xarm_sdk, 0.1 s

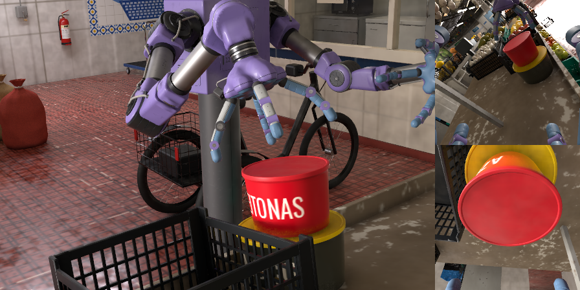R 663 -551 1152, 45 -5 -89, 66 69 30, 195, tips 0 -127 168, 127 0 168, 0 126 168, -127 0 168. L 739 -15 1186, -7 -100 -7, -100 7 2, 195, tips 0 110 179, 110 0 179, 0 -110 179, -110 0 179. Camera 1325 -1439 1488, -65 70 -30, 74 67 -4
right.set_servo_cartesian([663.2, -551.0, 1152.2, 161.6, 20.1, 129.8])
right.set_gripper_position(850)
right.move_thumb(0.0, -126.6, 167.6)
right.move_index(126.9, 0.0, 167.7)
right.move_middle(0.1, 126.4, 167.7)
right.move_ring(-126.9, 0.2, 167.7)
left.set_servo_cartesian([739.3, -14.9, 1186.4, 161.8, -85.8, -75.6])
left.set_gripper_position(850)
left.move_thumb(0.0, 109.8, 178.8)
left.move_index(109.9, 0.0, 178.8)
left.move_middle(0.0, -109.9, 178.8)
left.move_ring(-109.9, 0.0, 178.8)

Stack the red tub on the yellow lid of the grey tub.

right.set_servo_cartesian([641.2, -549.9, 1173.9, 157.0, 23.2, 128.5])
right.move_thumb(0.0, -127.1, 167.2)
right.move_index(126.8, 0.0, 168.2)
right.move_middle(-0.2, 127.3, 167.5)
right.move_ring(-127.4, 0.0, 167.9)
left.set_servo_cartesian([739.0, -15.0, 1186.6, 162.1, -85.8, -75.9])
